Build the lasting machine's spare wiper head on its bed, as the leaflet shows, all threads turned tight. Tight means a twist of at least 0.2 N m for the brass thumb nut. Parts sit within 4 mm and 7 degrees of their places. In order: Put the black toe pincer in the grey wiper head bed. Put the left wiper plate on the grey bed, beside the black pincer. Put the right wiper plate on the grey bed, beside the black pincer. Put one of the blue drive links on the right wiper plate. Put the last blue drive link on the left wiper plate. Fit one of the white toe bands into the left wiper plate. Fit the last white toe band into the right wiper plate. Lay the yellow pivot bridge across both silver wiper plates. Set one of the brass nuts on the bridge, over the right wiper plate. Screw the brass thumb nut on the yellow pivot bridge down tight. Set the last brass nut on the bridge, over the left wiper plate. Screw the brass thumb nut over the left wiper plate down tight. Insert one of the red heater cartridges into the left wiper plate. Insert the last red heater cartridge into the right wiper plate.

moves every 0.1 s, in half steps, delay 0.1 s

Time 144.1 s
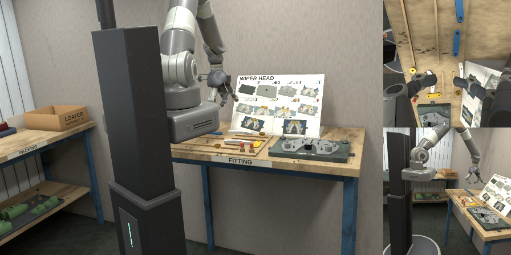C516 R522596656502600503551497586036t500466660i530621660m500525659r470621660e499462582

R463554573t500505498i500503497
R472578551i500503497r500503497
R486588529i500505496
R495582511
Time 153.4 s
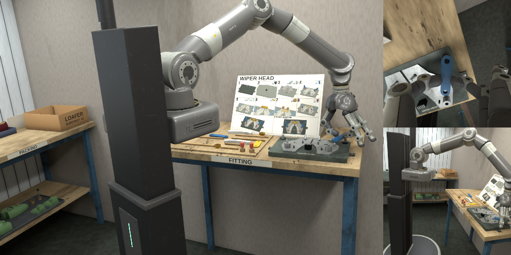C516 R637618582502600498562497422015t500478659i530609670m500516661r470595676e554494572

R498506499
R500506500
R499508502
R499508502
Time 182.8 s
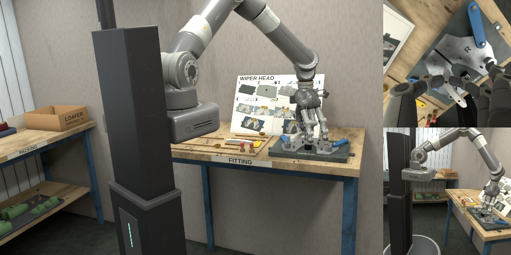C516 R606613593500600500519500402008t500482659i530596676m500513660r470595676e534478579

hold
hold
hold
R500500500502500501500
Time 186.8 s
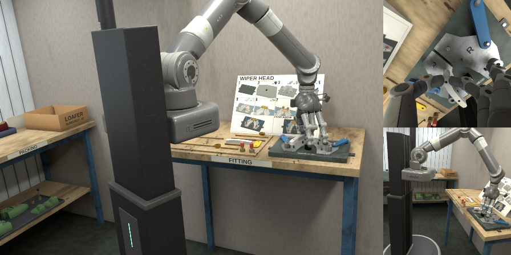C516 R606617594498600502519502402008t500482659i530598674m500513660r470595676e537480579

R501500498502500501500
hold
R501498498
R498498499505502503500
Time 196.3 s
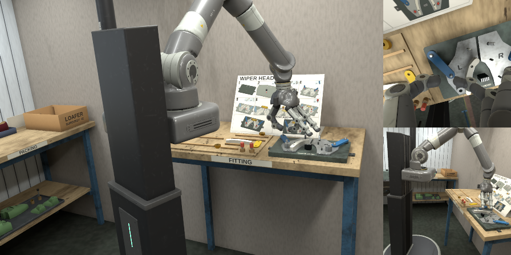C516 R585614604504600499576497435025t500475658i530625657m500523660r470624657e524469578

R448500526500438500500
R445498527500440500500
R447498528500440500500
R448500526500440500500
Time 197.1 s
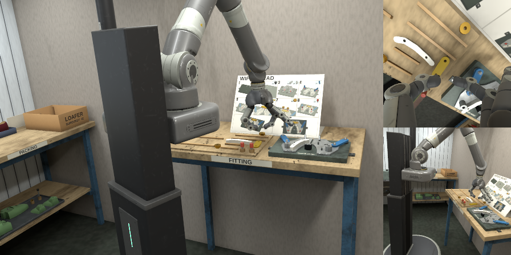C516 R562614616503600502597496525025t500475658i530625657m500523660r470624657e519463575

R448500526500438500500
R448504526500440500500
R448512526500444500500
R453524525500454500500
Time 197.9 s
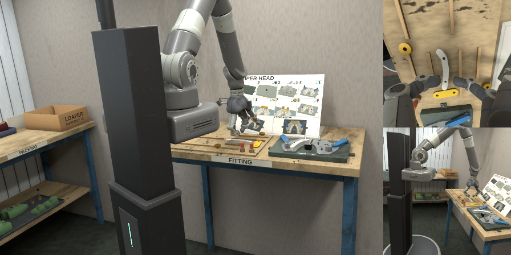C516 R543621626503600503558496581025t500475658i530625657m500523660r470624657e518466579

hold
hold
hold
hold
R501500498
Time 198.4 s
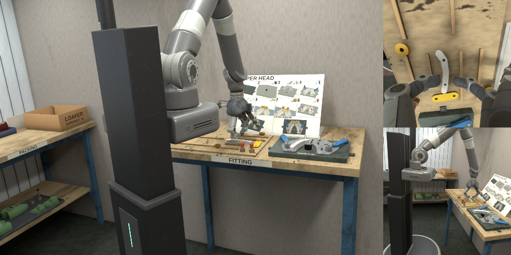C516 R543623626502600503558496581025t500475658i530625657m500523660r470624657e519468580

hold
R501500498
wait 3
R500504500
R500512500
R500516500
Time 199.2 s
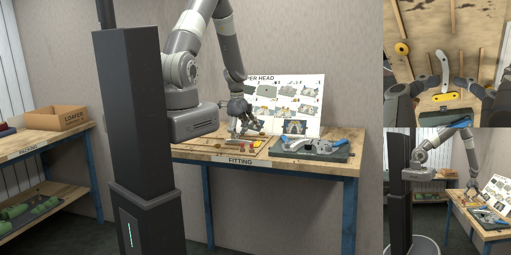C516 R543623626502600503558496581025t500475658i530625657m500523660r470624657e519469581

R500518500
R500514500
R498510499
hold
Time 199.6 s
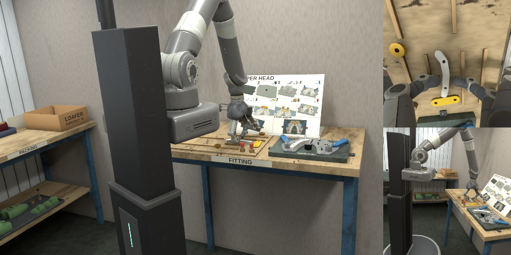C516 R543627626502600503558496581025t500475658i530625657m500523660r470624657e520471582

hold
hold
Rt500505500m500495500
hold
Rt500505500
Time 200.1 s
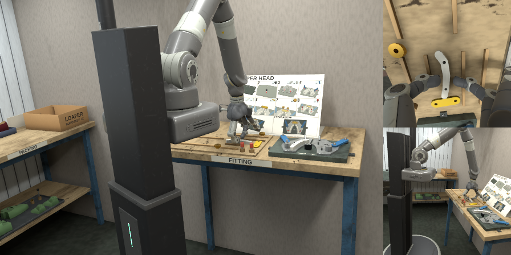C516 R543627626502600503558496581021t500477658i530625657m500521660r470624657e520471582

Rt500504500m500495500
Rm500495500
Rt500503500m500495500
Rt500504500m500495500
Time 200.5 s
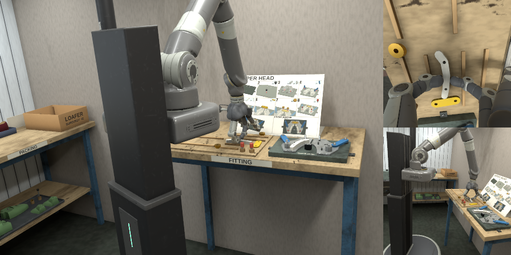C516 R543627626502600503558496581011t500481658i530625657m500515660r470624657e520471582

Rt500504500m500495500
Rt500500499m500498499
Rt500502497i500497502m500494496r500497503
Rt500505496i500493506m500490494r500493506
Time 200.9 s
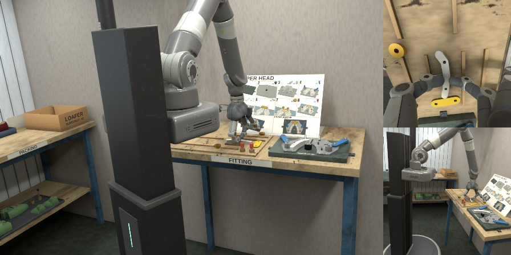C516 R543627626502600503558496581008t500481658i530624658m500513660r470624658e520471582

Ri500493506m500490494r500493506
R500494500t500507496i500492506m500489494r500492506
R500486500i500492506r500492506
R501472498i500492506r500492506
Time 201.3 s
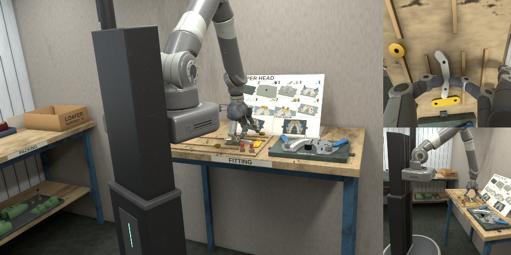C516 R543626626502600503558496581008t500481658i530614665m500513660r470614665e520470582

R502456497500502500500i500492505r500492505
R514448485500508500500i500492505r500492505
R533448459499518502500i500493504
R553462436499530502500i500493504r500493504
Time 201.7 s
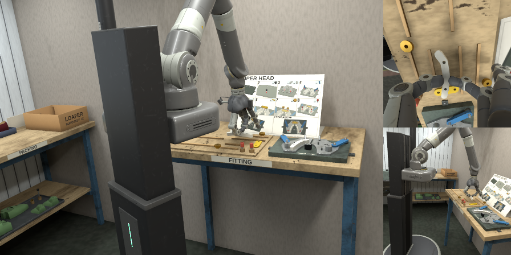C516 R547616621503600503564496577008t500481658i530605671m500513660r470605671e519462574

R566482423500540500500
R575496420500546500500i500495502
R582500424499548502500i500496502r500497501
R589500428499548502500
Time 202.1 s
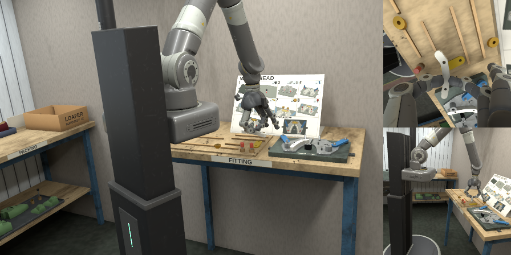C516 R563613604503600502586496552008t500481658i530598675m500513660r470600674e525460566

R591500432498546499500i500496501r500497501
R590500437498546499500i500497501r500496501
R592500438500546500500
R596500443500546500500
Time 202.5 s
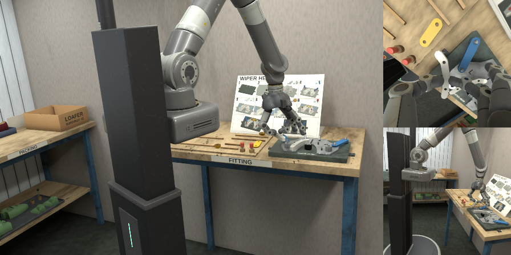C516 R583613590503600501598497518008t500481658i530595676m500513660r470595676e533462562

R598500447500546500500
R598498454498544499500
R600500459498540499500
R591504468501532498500
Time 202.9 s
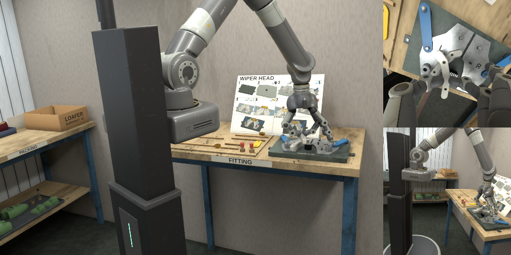C516 R605613580502600499599497484008t500481658i530595676m500513660r470594676e543469561

R573510478501518498500
R548516488499508497500
R521522497
R504518500
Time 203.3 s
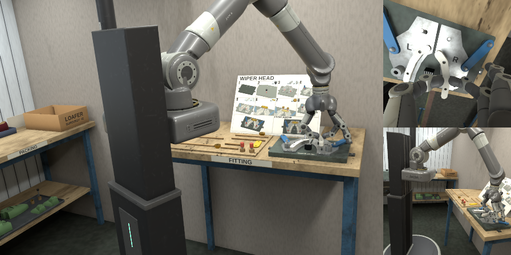C516 R617617576503600499597497475008t500481658i530595676m500513660r470594676e549475561

R498508499
hold
hold
R499500502
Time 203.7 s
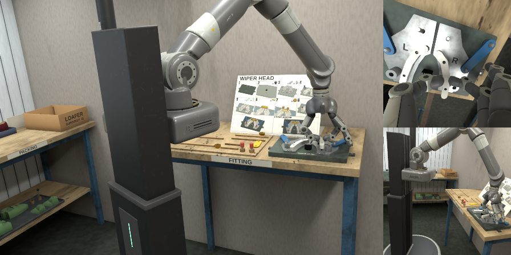C516 R617618576504600499597496475008t500481658i530595676m500513660r470594676e550476561

hold
hold
R499500502
R499500502502500501500
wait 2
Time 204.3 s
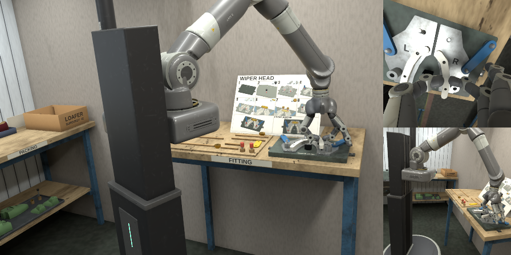C516 R616618577503600500597497475008t500481658i530595676m500513660r470594676e550476560

hold
R500500500
R498504499498498499500
R498506499
R499506502
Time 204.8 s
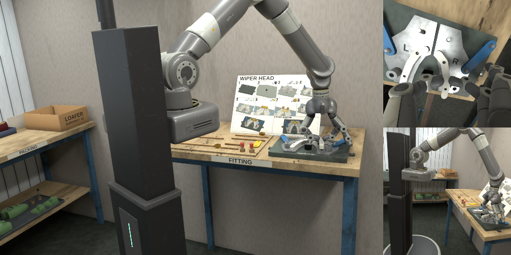C516 R616619576503600499597496476008t500481658i530595676m500513660r470594676e550476561

R500506500
R500508500
R500508500
R500508500
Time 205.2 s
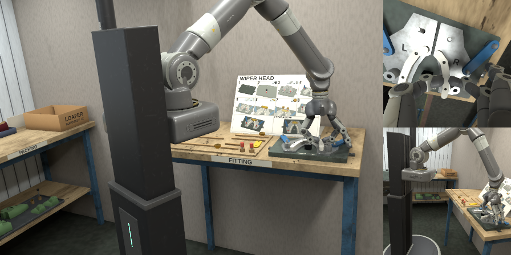C516 R616621577504600499597496476008t500481658i530595676m500513660r470594676e551477561

R500506500
hold
hold
hold
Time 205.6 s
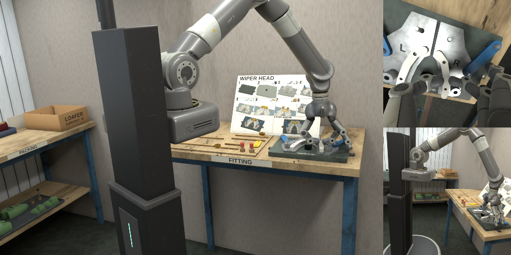C516 R616622577504600499597496476008t500481658i530595676m500513660r470594676e551478561

Rt500504498m500494497
R500498500t500501500m500499500
Rt500498500m500502500
Rt500497500m500503500
Rt500495500i500502499m500506500r500502499
R500498500t500492500i500515492m500510500r500514493
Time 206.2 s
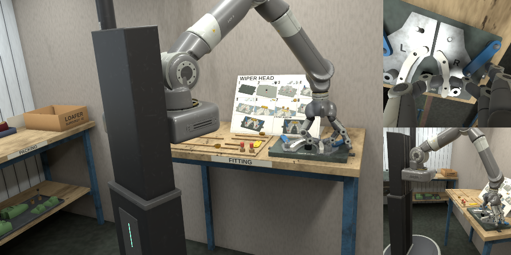C516 R616621577504600499597496476013t500479658i530595676m500516660r470595676e551478561

R500488500t500494500i500520489m500509500r500517491
R496476502500498500500i500520488r500520488
R481468511500488500500i500515489r500514490
R467468522500476500500i500510492r500512491
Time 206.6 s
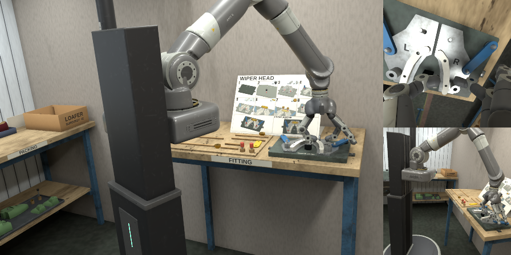C516 R615617578504600499598496480028t500473658i530619662m500524660r470616664e548474561

R458480528499458497500r500508494
R457494527499444497500i500505496r500506496
R458500528500438500500
R461500525500436500500
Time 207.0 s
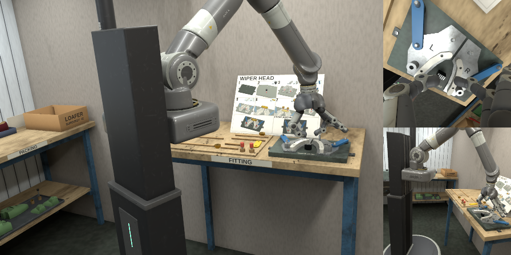C516 R605614584505600501598495519028t500473658i530623659m500525660r470624658e544469559

R461500525500438500500i500502498r500501499
R461500527500438500500
R462500526500436500500
R463500524502436501500i500503497
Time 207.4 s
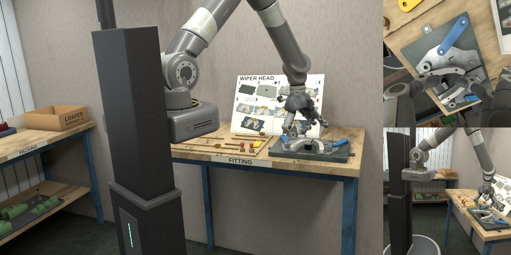C516 R597614590505600503577494564028t500473658i530622659m500525660r470623659e543466556

R461500525502438501500
R462500526503438499500
R462500526503436499500
R462498526500436500500
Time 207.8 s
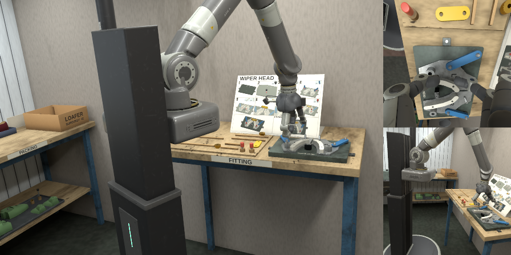C516 R588614595503600507537493593028t500473658i530622659m500525660r470623659e544465552

R461500525500438500500
R461500525502438501500
R462500526502436501500
R463500524502436501500
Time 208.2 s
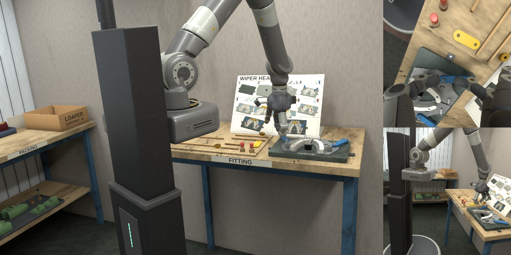C516 R579614601499600508488492599028t500473658i530622659m500525660r470623659e545465550

R461500527502438501500
R462500526502438501500
R462502526502436501500
R462504526502436501500
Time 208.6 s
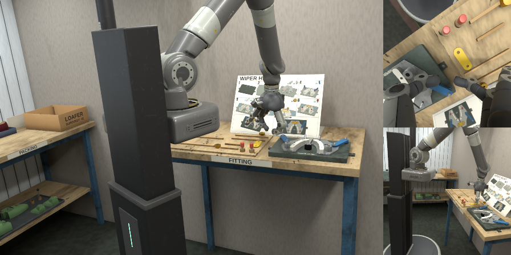C516 R571614607495600507442491581028t500473658i530622659m500525660r470623659e547466549

R462508526501438503500
R462512526501440503500
R465524525500448500500
R469534523500460500500
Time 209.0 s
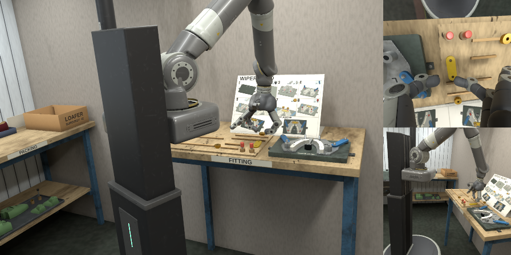C516 R562618612492600504413491548028t500473658i530622659m500525660r470623659e550471551

R481536511502476501500
R495530504
R501518498500500500500
hold
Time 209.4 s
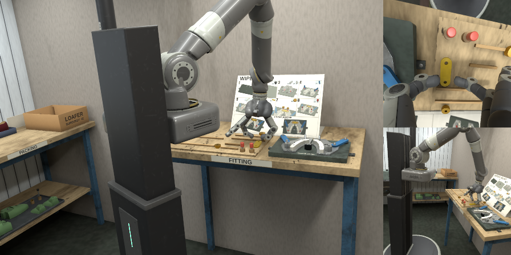C516 R560624614491599504408490538028t500473658i530622659m500525660r470623659e553475555

R500500500500500500500
hold
Rt500497500m500504500
R500506500
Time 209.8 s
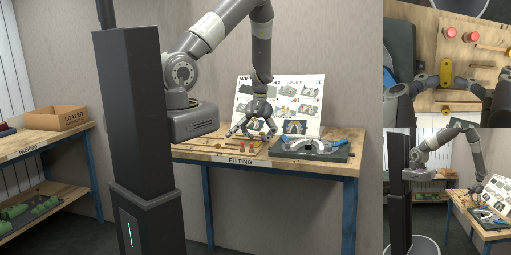C516 R560624614491599504408490538029t500472658i530622659m500525660r470623659e553475555

R500514500
R500518500
R500520500
R498516499
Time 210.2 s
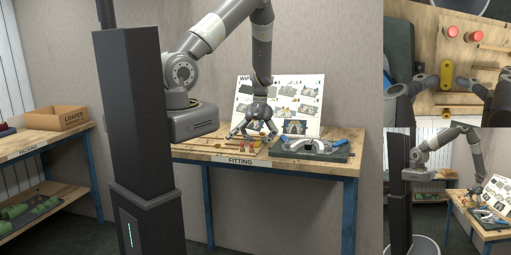C516 R560628614491599504408490538035t500470658i530622659m500528660r470623659e554478556

R498512499
hold
hold
Rt500499500
hold
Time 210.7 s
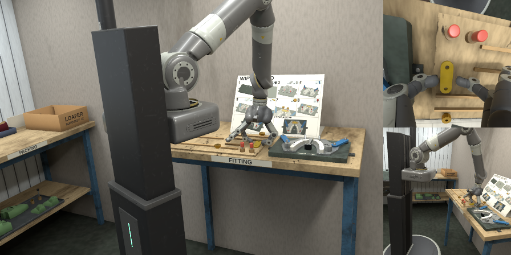C516 R560629614491600504408490538035t500470658i530622659m500529660r470623659e554479557

Rt500506500i500502498m500495500
Rt500505500
Rm500495500
Rt500503500i500503497m500495500
Rm500495500
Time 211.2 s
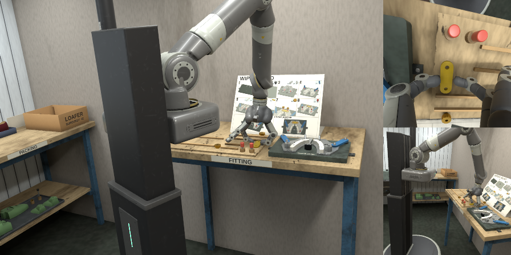C516 R560629614491599504408490538025t500474658i530621660m500523660r470623659e554479557

Rt500503500m500495500
Rt500503500m500495500
Rt500499500m500498500
Rt500502498i500502498m500493496r500500499
Rt500507496i500499501m500487493r500497503
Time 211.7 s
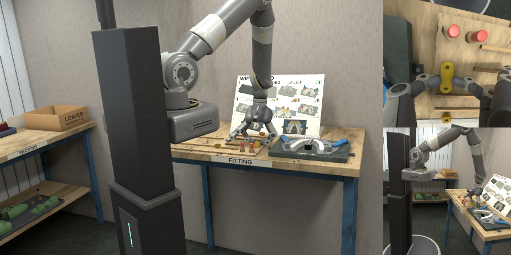C516 R560629614491599504408490538020t500475658i530621661m500519661r470623659e554479557

Rt500510495i500495504m500483490r500493506
R500492500t500510495i500493505r500492506
R500480500500502500500t500512495i500492506m500481490r500491506
R500466500500508500500t500512494i500492505r500493505
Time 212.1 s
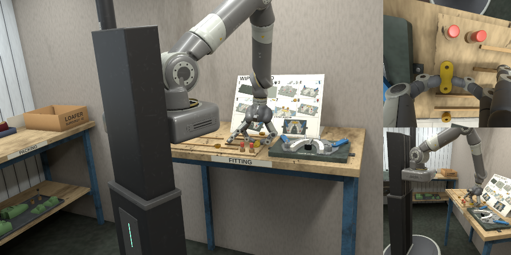C516 R560627614491600504408490538020t500475658i530613666m500519661r470613667e553477556

R501456498500516500500i500492505r500492505
R507456497502532501500i500493504r500492505
R512464496502548501500i500492504
R518472495500558500500i500493504r500495503
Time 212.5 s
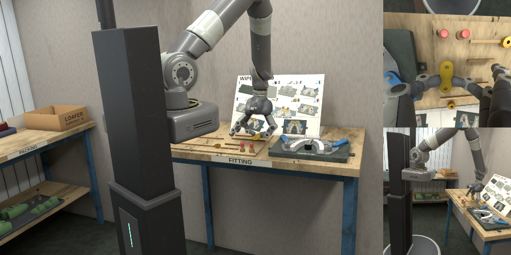C516 R561619613492599507420490559020t500476658i530604672m500519661r470604672e549470552

R517478496499562502500i500493503r500496502
R520484494501562503500i500494503
R521488492502562501500
R521490492500564500500i500497501r500497501
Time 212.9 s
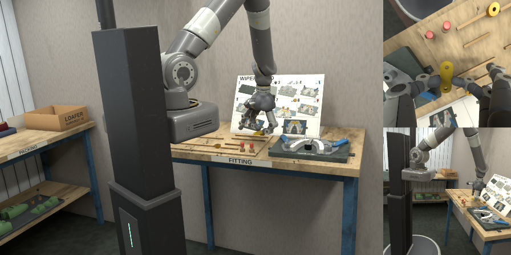C516 R566615612495599510457489589020t500476658i530596676m500519661r470600674e545466552

R522492495500562500500
R523492493501562498500r500497501
R524492492501562498500m500481489r500497501
R521494492501562498500
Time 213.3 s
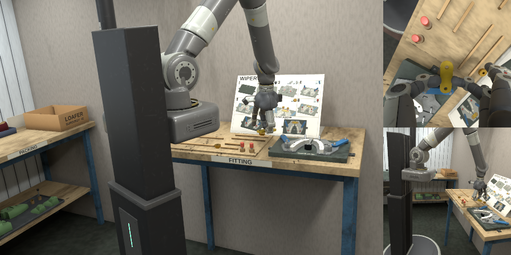C516 R571613611501599512504488599020t500476658i530594676m500519661r470596676e540463555

R522496495501562498500
R524496496502562501500
R525496495502562501500
R524496492501562498500
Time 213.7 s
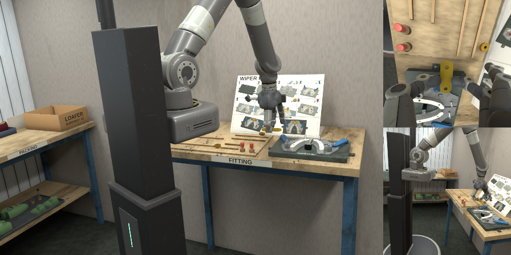C516 R577612609506599511550487586020t500476658i530594676m500519661r470595676e535462560

R523496493499562497500
R522498495499562497500
R523498493501564498500
R523498493500562500500
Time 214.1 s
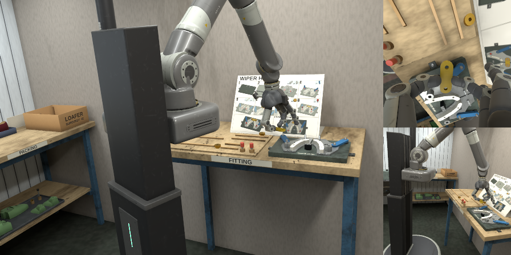C516 R582612608512599507585486552020t500476658i530594676m500519661r470595676e530463566

R525498495500562500500
R525500495499562497500
R525500495499562497500
R524498496499562497500
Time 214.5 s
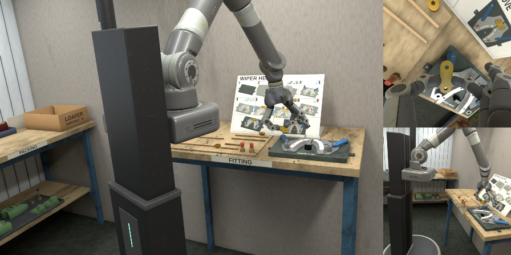C516 R587612607514599501599486506020t500476658i530594676m500519661r470595676e525466574

R525500495499562497500
R525500495498562499500
R525500495500564500500
R525500495501564498500
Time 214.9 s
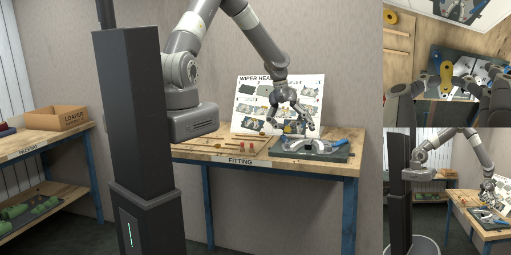C516 R593612605513599494590485459020t500476658i530594676m500519661r470595676e522471582

R526500493499562497500
R525500495498562499500
R525500495498562499500
R525500495498562499500
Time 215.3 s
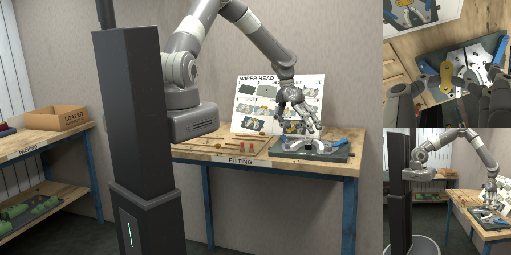C516 R598612604509599487560484421020t500476658i530594676m500519661r470595676e521479589

R526498493498562499500
R528500494498562499500
R528500494500562500500
R526500493500562500500
